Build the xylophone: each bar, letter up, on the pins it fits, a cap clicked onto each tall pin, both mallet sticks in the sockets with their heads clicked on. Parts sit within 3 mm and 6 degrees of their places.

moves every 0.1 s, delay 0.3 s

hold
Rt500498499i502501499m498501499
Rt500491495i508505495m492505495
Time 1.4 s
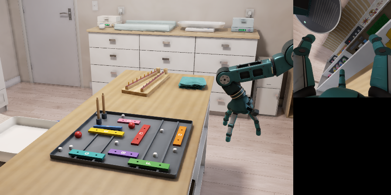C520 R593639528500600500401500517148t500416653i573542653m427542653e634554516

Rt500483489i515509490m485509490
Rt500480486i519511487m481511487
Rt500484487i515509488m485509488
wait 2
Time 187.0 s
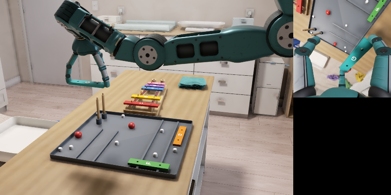C520 R454571501507598517468518407140t500428655i571541652m429541652e503540456

R501500500 B495500440
R501500501500501501500 B495500435
B494500430
B494500426
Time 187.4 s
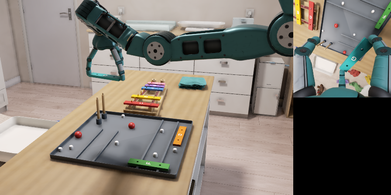C520 R469571522509598516455518413140t500428655i571541652m429541652e510540468

B494500422
B494500419
B493500417
B493500415
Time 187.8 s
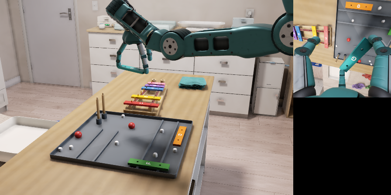C520 R496571546511598513436518425140t500428655i571541652m429541652e524541485

R501499500 B493500414
B493500415
B493500417
B493500419
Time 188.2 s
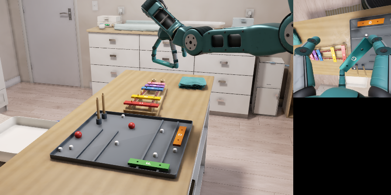C520 R532571566514598510420518443140t500428655i571541652m429541652e544541500

B493500421
B494500424
B494500428
R499500500 B495500434
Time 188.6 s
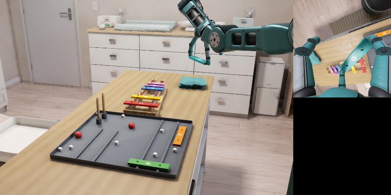C520 R571571577516598506408518464140t500428655i571541652m429541652e567541509

B495500440
B495500446
B496500453
R499499499 B497500460
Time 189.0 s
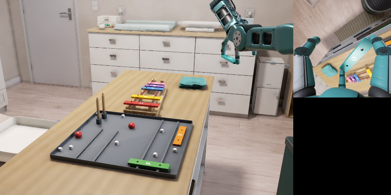C520 R606571578517598503403518484140t500428655i571541652m429541652e589541513

B497500468
B497500475
R499500500 B498500483
R498500500 B499500491
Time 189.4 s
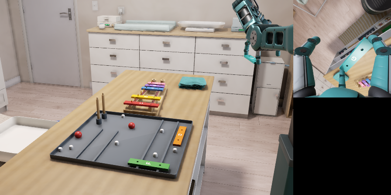C520 R628571575517598501402517497140t500428655i571541652m429541652e603541513

R498500500499499500500
B502500501
R500500501500500500500 B503500501
B505500501
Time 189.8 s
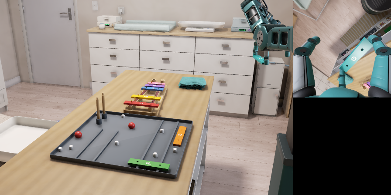C520 R635571573518598500402518502140t500428655i571541652m429541652e609541512

B506500501
B507500501
B508500501
B509500501
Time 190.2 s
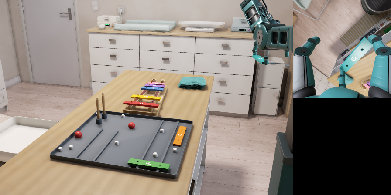C520 R635571575518598499402518501140t500428655i571541652m429541652e609540513

B510500501
R500500500 B510500501
B510500501
B510500500
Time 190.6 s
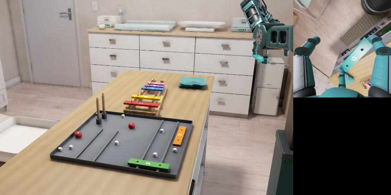C520 R636571578518598499402518501140t500428655i571541652m429541652e610540517

B510500500
B510500500
B509500500
B507500500
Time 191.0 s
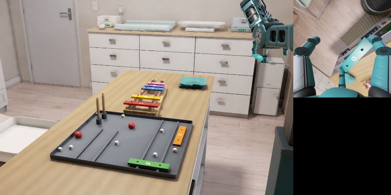C520 R637571583518598499402518501140t500428655i571541652m429541652e611540521

B506500500
B505500500
B504500500
hold
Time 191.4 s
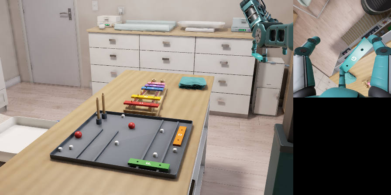C520 R638571586518598499402518501140t500428655i571541652m429541652e612540525

hold
B501500499
B503500499
B505500499
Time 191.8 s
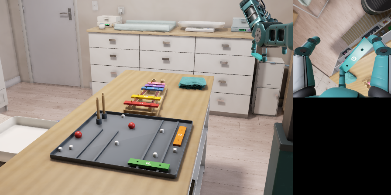C520 R638571588518598499402518501140t500428655i571541652m429541652e612540526

B506500500
B507500500
B508500500
B510500500
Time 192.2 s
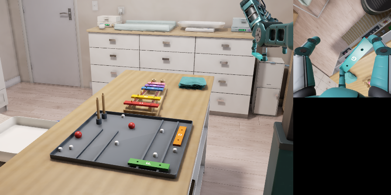C520 R639571589518598499402518501140t500428655i571541652m429541652e613540527

B510500501
B510500501
B510500501
B510500500
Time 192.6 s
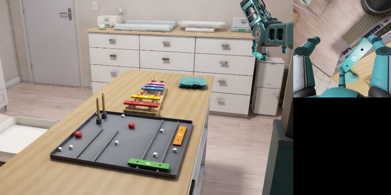C520 R640571592518598499402518501140t500428655i571541652m429541652e614540531

B510500500
B509500500
B508500500
B506500500
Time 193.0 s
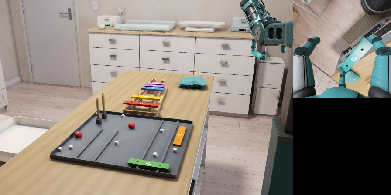C520 R641571596518598499402518501140t500428655i571541652m429541652e615540535

B505500500
B503500500
hold
B501500499
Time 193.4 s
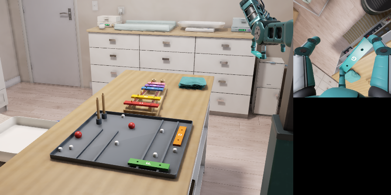C520 R642571600518598499402518501140t500428655i571541652m429541652e616540538

B502500499
B503500499
B505500500
B506500500
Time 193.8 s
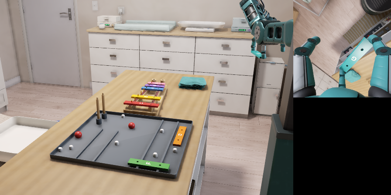C520 R642571600518598499402518501140t500428655i571541652m429541652e616540539

B507500500
B508500500
B510500501
B510500501
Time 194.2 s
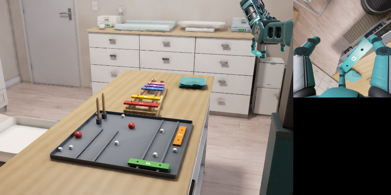C520 R643571602518598499402518501140t500428655i571541652m429541652e617540541

B510500501
B510500500
B510500500
B510500500
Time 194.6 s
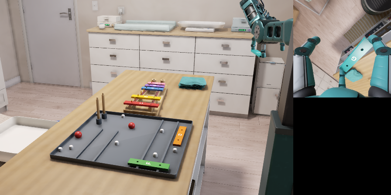C520 R644571606518598499402518501140t500428655i571541652m429541652e618540545

B509500500
B507500500
B506500500
B505500500
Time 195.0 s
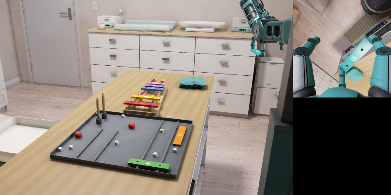C520 R645571610518598499402518501140t500428655i571541652m429541652e619540549

B504500500
hold
hold
B501500499
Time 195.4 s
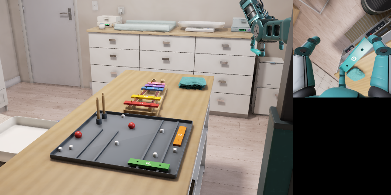C520 R646571613518598499402518501140t500428655i571541652m429541652e619540552

B503500499
B505500500
B507500500
B508500500
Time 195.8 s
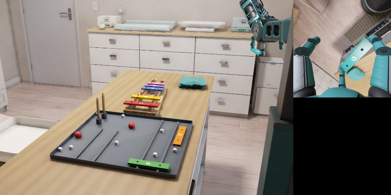C520 R646571613518598499402518501140t500428655i571541652m429541652e620540552

B509500500
B509500500
B510500500
B510500500
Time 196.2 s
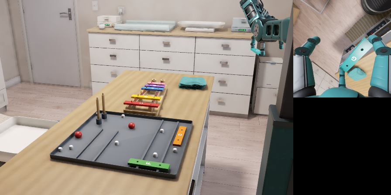C520 R647571617518598499402518501140t500428655i571541652m429541652e621540555

B510500501
B510500501
B510500500
B509500500
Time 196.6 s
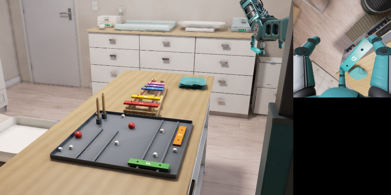C520 R648571620518598499402518501140t500428655i571541652m429541652e622540559

B507500500
B506500500
B504500500
B503500500
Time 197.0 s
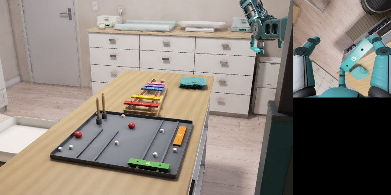C520 R649571625518598499402518501140t500428655i571541652m429541652e623540563

hold
hold
B502500499
B504500499
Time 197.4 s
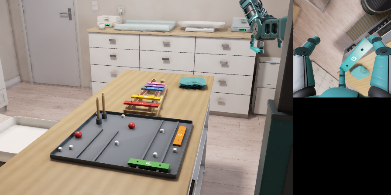C520 R649571626518598499402518501140t500428655i571541652m429541652e623540565

B505500500
B506500500
B508500500
B509500500
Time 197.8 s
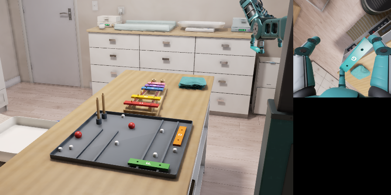C520 R650571627518598499402518501140t500428655i571541652m429541652e624540566

B510500500
B510500500
B510500500
B510500501
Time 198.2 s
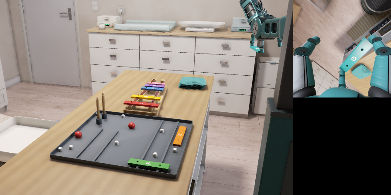C520 R651571630518598499402518501140t500428655i571541652m429541652e624540569

B510500501
B509500500
B508500500
B507500500
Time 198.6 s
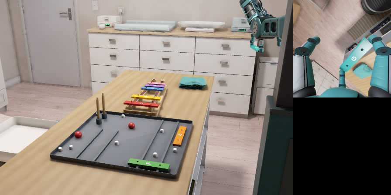C520 R652571635518598499402518501140t500428655i571541652m429541652e626540573

B506500500
B505500500
hold
hold
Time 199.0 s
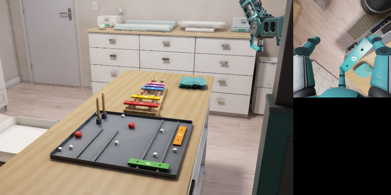C520 R653571638518598499402518501140t500428655i571541652m429541652e626540576

B501500499
B503500499
B504500500
B505500500
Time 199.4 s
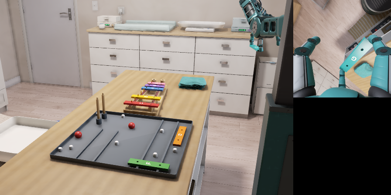C520 R653571639518598499402518501140t500428655i571541652m429541652e627540578

B507500500
B508500500
B509500500
B510500500
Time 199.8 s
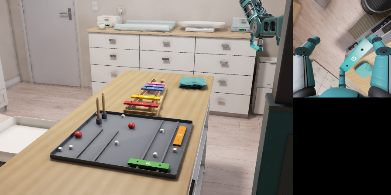C520 R654571641518598499402518501140t500428655i571541652m429541652e627540579

B510500500
B510500500
B510500500
B510500500
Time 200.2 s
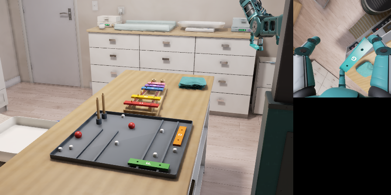C520 R655571645518598499402518501140t500428655i571541652m429541652e628540583

B509500500
B508500500
B507500500
B506500500
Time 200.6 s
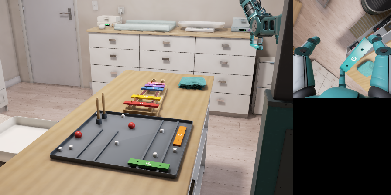C520 R656571649518598499402518501140t500428655i571541652m429541652e630540587

B504500500
B502500500
hold
B501500500
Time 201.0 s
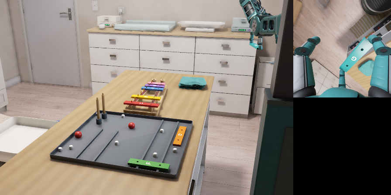C520 R657571652518598499402518501140t500428655i571541652m429541652e630540590

B503500500
B504500500
B506500500
B507500500
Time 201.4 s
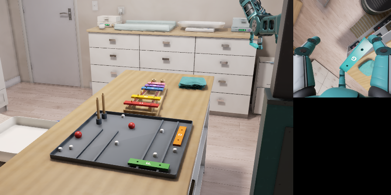C520 R657571652518598499402518501140t500428655i571541652m429541652e631540591

B508500500
B509500500
B510500500
B510500500
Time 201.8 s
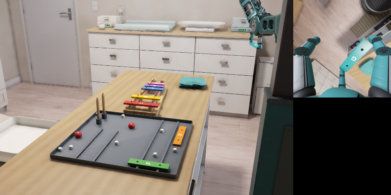C520 R658571655518598499402518501140t500428655i571541652m429541652e631540593

B510500500
B510500500
B510500500
B509500500
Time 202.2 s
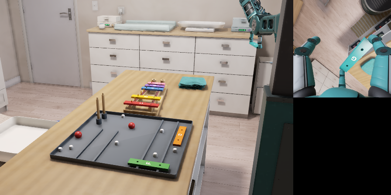C520 R659571659518598499402518501140t500428655i571541652m429541652e632540597

B508500500
B507500500
B505500500
B504500500
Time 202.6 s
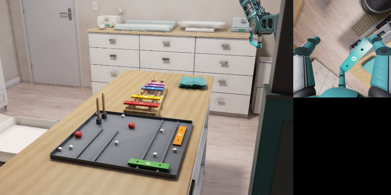C520 R660571663518598499402518501140t500428655i571541652m429541652e634540601

hold
hold
B501500500
B503500500
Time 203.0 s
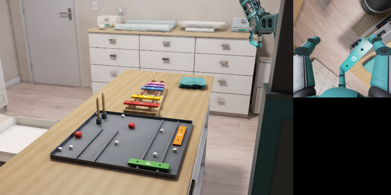C520 R660571665518598499402518501140t500428655i571541652m429541652e634540603

B504500500
B506500500
B507500500
B509500500
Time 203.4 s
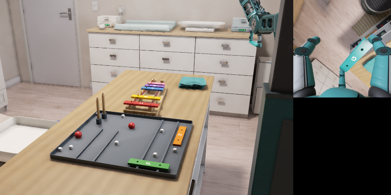C520 R661571665518598499402518501140t500428655i571541652m429541652e634540604

B509500500
B510500500
B510500500
B510500500
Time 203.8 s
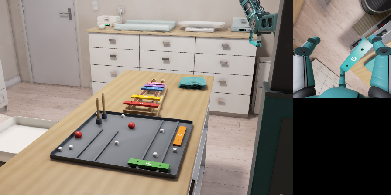C520 R662571669518598499402518501140t500428655i571541652m429541652e635540607

B510500500
B510500500
B509500500
B508500500
